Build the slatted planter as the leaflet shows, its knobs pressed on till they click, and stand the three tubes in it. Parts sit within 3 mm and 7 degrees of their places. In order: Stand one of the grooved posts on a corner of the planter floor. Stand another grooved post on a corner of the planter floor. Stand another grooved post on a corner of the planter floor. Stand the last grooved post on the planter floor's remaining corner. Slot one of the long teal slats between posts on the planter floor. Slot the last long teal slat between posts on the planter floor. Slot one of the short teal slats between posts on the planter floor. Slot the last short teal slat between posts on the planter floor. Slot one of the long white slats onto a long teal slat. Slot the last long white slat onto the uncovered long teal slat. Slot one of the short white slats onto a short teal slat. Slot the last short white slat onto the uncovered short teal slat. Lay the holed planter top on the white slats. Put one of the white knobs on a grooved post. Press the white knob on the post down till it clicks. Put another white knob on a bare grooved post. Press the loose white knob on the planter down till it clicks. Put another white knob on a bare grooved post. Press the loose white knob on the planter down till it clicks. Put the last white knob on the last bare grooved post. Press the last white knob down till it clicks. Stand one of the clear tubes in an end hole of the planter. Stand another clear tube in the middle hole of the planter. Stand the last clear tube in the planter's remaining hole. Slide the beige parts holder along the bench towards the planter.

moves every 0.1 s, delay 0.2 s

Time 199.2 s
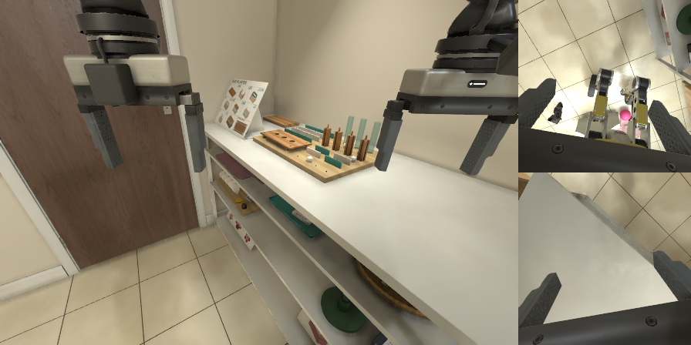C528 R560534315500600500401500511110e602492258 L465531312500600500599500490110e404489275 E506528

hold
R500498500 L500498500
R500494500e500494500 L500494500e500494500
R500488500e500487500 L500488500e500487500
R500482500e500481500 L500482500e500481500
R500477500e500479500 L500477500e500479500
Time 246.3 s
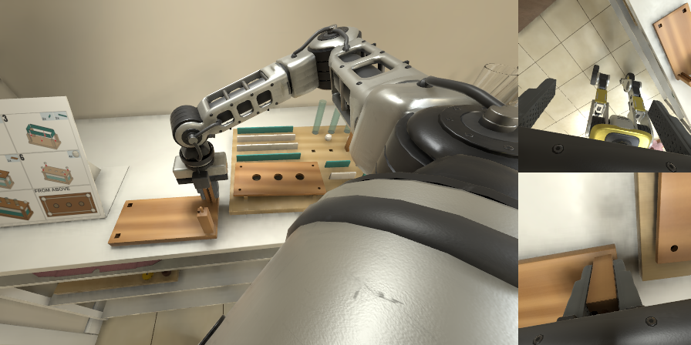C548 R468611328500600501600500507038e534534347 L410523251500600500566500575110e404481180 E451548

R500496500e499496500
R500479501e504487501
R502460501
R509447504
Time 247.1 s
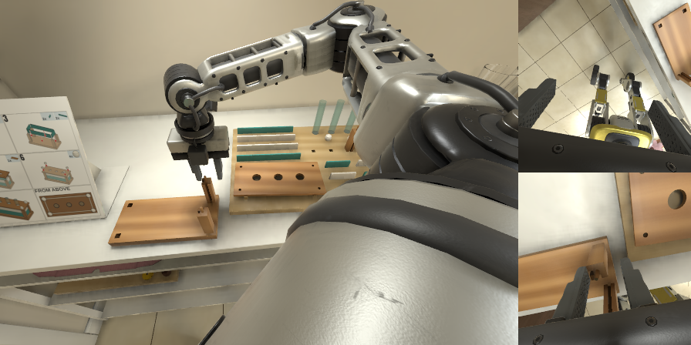C548 R474588331499600501600500507038e547525346 L410523251500600500566500575110e404481180 E451548

R559496528
R559501528
R559502528500501499500
R560502528
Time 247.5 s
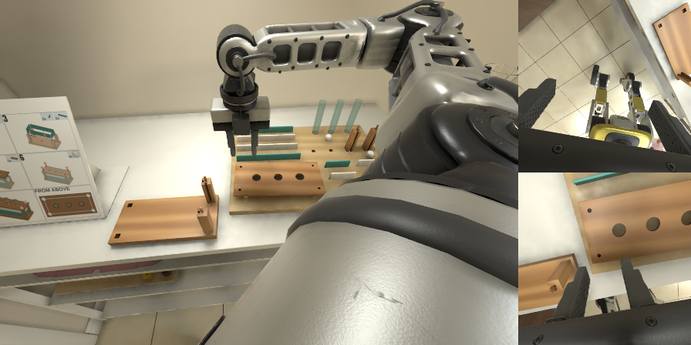C548 R500583343499600501600501507038e573528337 L410523251500600500566500575110e404481180 E451548

R560503528
R559503528e532512466
R559502529
R559502529499500500500
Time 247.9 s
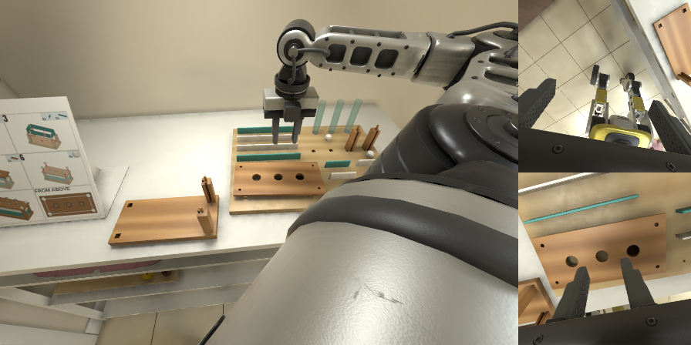C548 R526584355500600501600500506038e590532322 L410523251500600500566500575110e404481180 E451548

R560503528
R559502528e512506481
R558502528e507505488
R556502528e504502493
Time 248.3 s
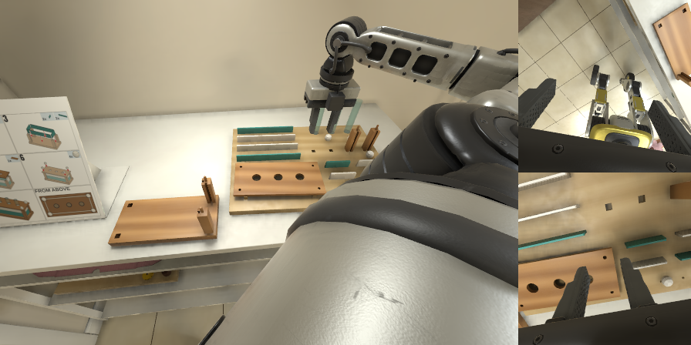C548 R552585367500600500600500505038e598535312 L410523251500600500566500575110e404481180 E451548

R553503526500501499500e502501496
R540505520
R526508514
R511505508
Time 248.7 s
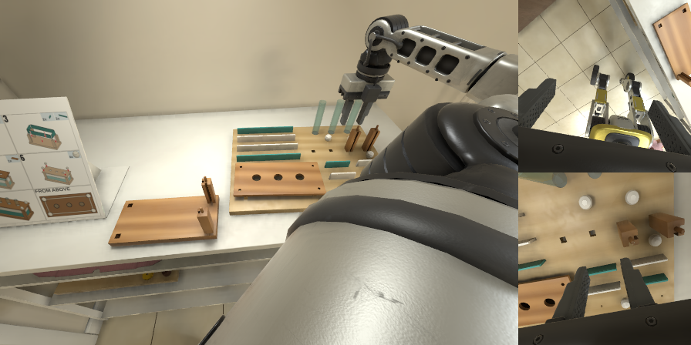C548 R574587377500600499600500504038e599536310 L410523251500600500566500575110e404482180 E451548

R503502503
hold
hold
hold
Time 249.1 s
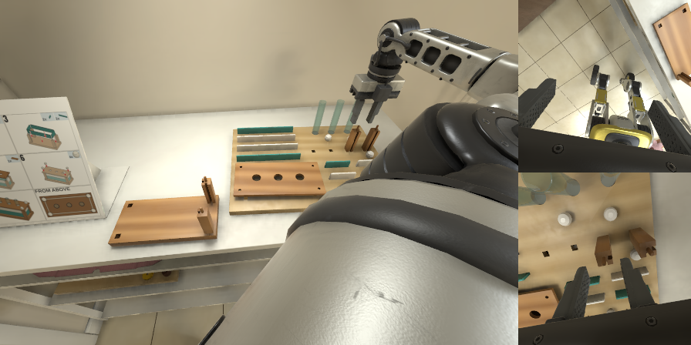C548 R577588379500600500600500505038e598535310 L410523251500600500566500575110e404482180 E451548

hold
R499500500
hold
R499500500
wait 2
R500517500
R500533500
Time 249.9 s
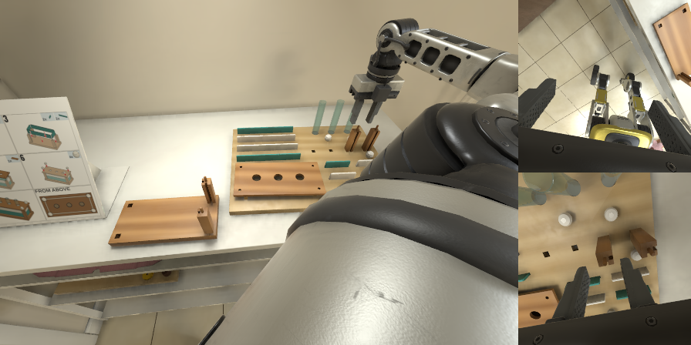C548 R576588379500600500600500505038e598535310 L410523251500600500566500575110e404482180 E451548

R500537500500501500500
R500530500e499503501
R500518499e500503499
R500507500501500500462e500502500
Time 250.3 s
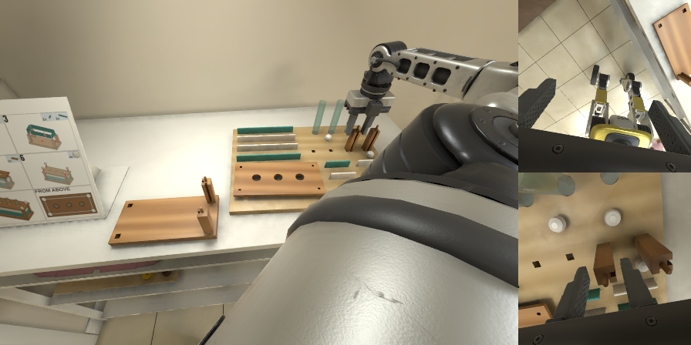C548 R576603378500600499600500504038e598535311 L410523251500600500566500575110e404481180 E451548

Re500502500
hold
hold
R500498500
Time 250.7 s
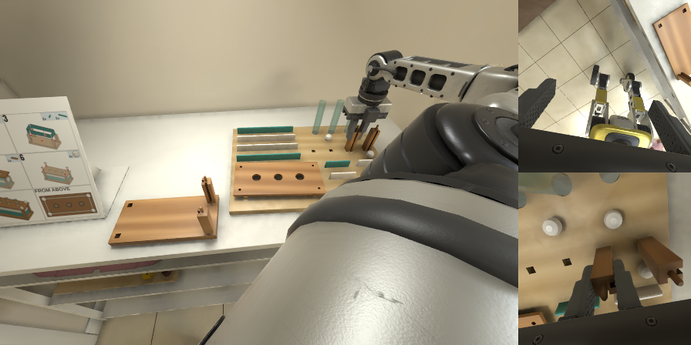C548 R576603379500600500600500504021e598536311 L410523251500600500566500575110e404481180 E451548

R498487499500499500500
R493477496500498500500
R475477488500493501500
R457482480499488501500
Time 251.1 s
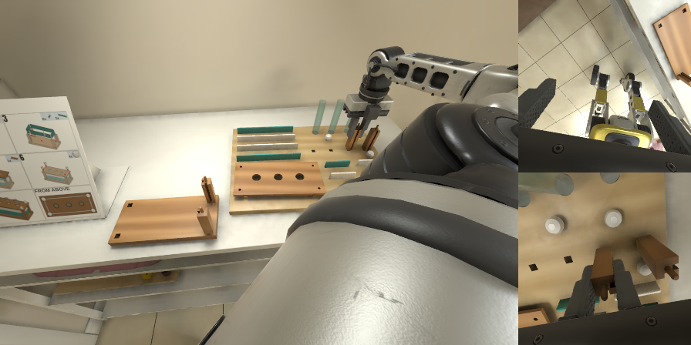C548 R575598378501600500600499505021e598536310 L410523251500600500566500575110e404481180 E451548

R446485475499485500500e499500502
R443486473500484500500e496500507
R443487472500483500500e493500511
R443487472499483500500
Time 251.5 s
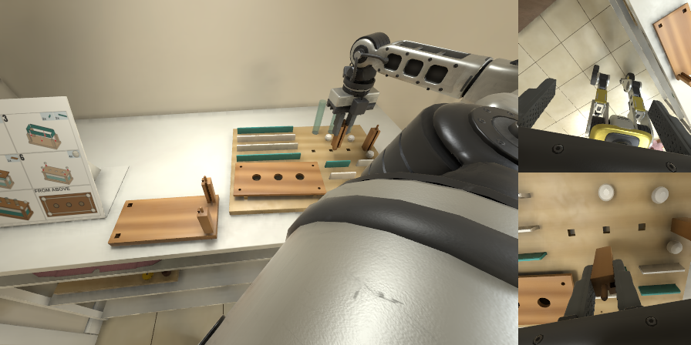C548 R554591368500600501597499525021e598535311 L410523251500600500566500575110e404481180 E451548

R443487473499484501500
R443487473499484501500
R443487473500484500500
R443487473500484500500
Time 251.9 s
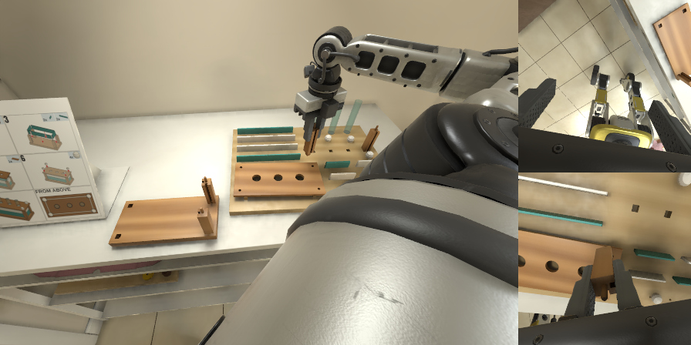C548 R530586357500600500588500548021e592533320 L410523251500600500566500575110e404482180 E451548

R443487473499484500500
R443487473499484501500
R443487472500484501500
R444487472500484501500
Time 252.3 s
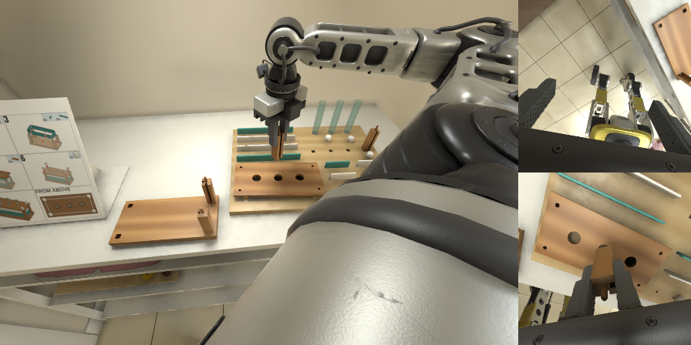C548 R506581346501600500574500567021e577528334 L410523251500600500566500575110e404482180 E451548

R444487473500483500500e444484524
R444487474500483500500e440481518
R443486474500484501500
R443486473500484501500
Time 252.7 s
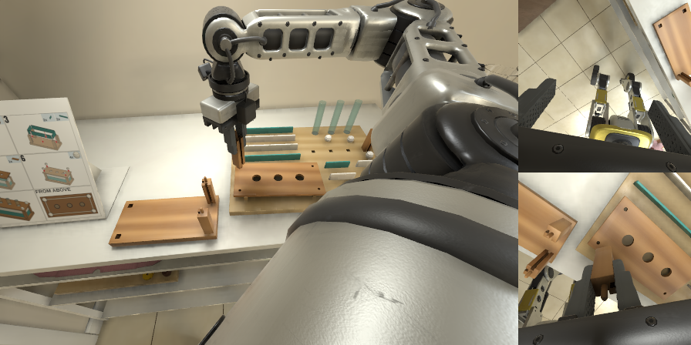C548 R479574333501600501553499585021e553521345 L410523251500600500566500575110e404481180 E451548

R443487472500484501500
R443488472500484500500
R443491473499484500500
R443494472499483501500
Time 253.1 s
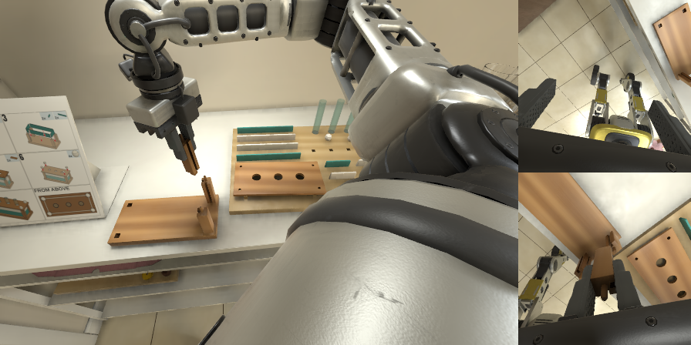C548 R454568321501600500532499595021e525516346 L410522251500600500566500575110e404481180 E451548

R443500472500483501500e442497480
R443507473501484501500e443500475
R446519475500485501500e447509473
R452531478500486501500e454516473
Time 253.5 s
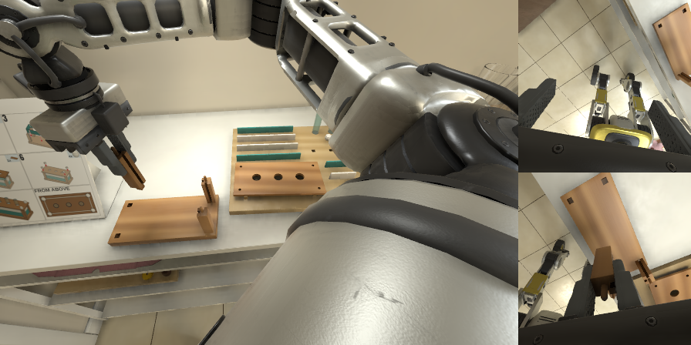C548 R430570310501600500508500600021e500515337 L410523251500600500566500575110e404481180 E451548

R464542484500489501500
R476549489501493501500
R487544495500496501500
R495533499
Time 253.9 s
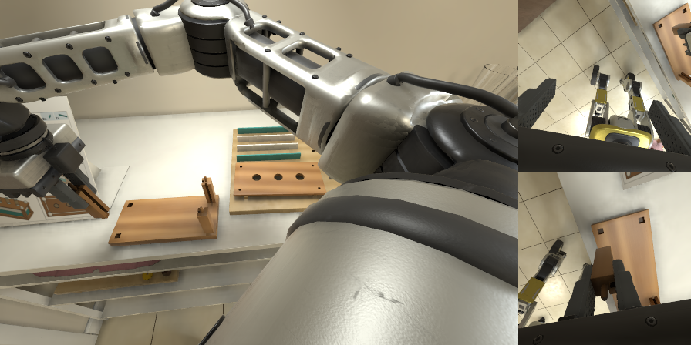C548 R416587303500600500494500600021e484523328 L410523251500600500566500575110e404481180 E451548

R499518501
hold
hold
hold
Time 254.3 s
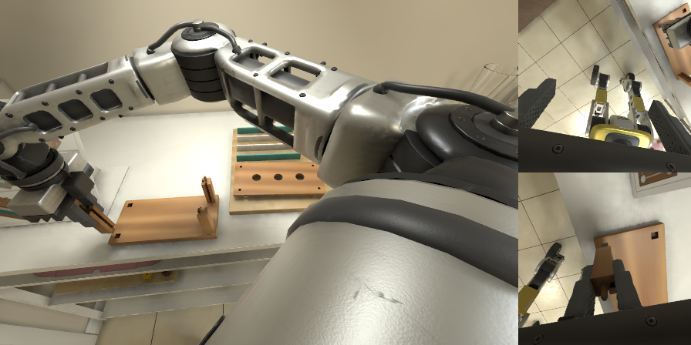C548 R415594303500600500493500600021e483528327 L410523251500600500566500575110e404481180 E451548

hold
hold
R501499501
hold
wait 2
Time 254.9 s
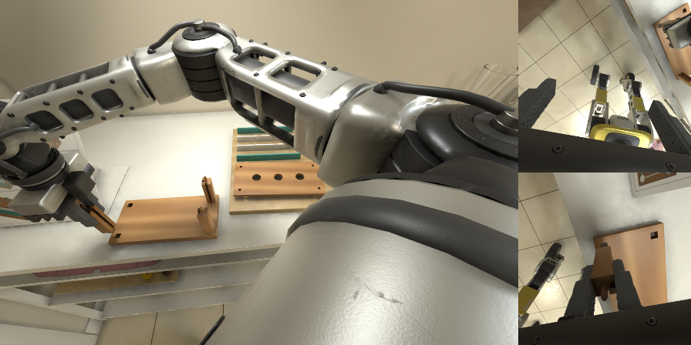C548 R416594303500600500493500600021e483528327 L410523251500600500566500575110e404481180 E451548

R500502500
R500504500
R500506500
R500506500
R500505499
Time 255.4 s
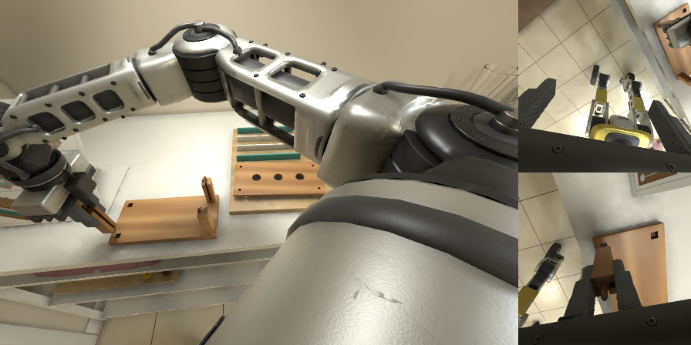C548 R416595303500600500493500600021e483529327 L410523251500600500566500575110e404481180 E451548

R500505499
R500506500
R500506500
R500506500
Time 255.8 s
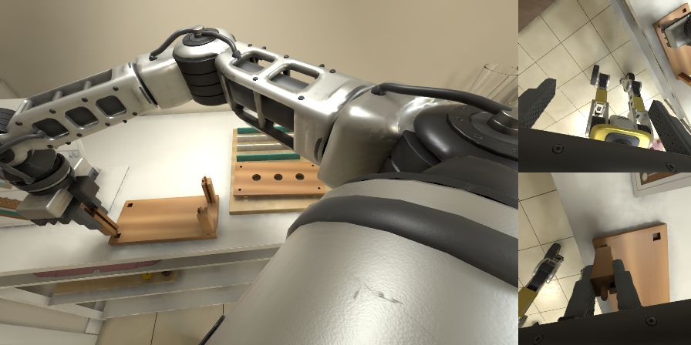C548 R416598303500600500493500600021e483530327 L410523251500600500566500575110e404481180 E451548

R501506500
R501506500
R500506500
R500506500
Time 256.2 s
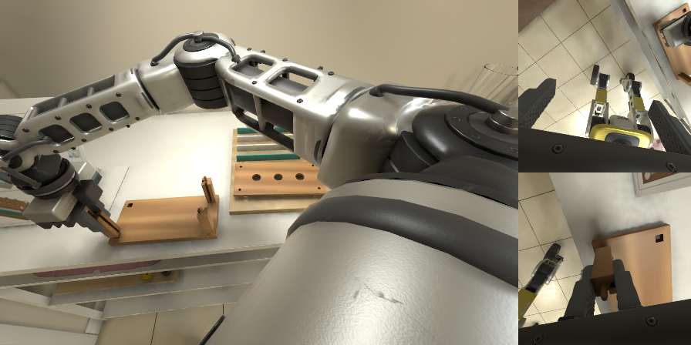C548 R416600303499600500493500600021e483531327 L410523251500600500566500575110e404481180 E451548

R500506500
hold
hold
R500500500
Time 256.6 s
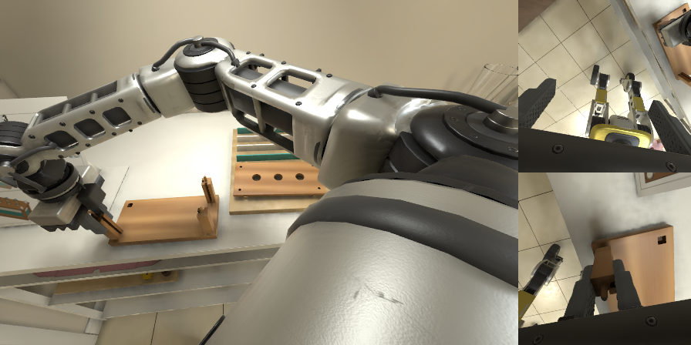C548 R416602303500600500493500600021e483533327 L410523251500600500566500575110e404481180 E451548

hold
hold
R500501500
R500502500500500500517
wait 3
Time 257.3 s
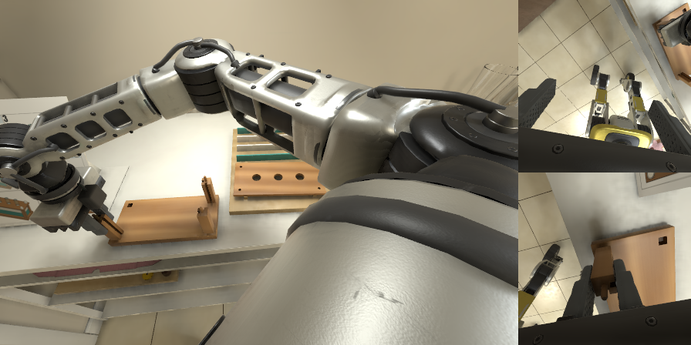C548 R416603303500600500493500600038e482533326 L410523251500600500566500575110e404481180 E451548

hold
R503487502
R507468504
R519458509
R534459515
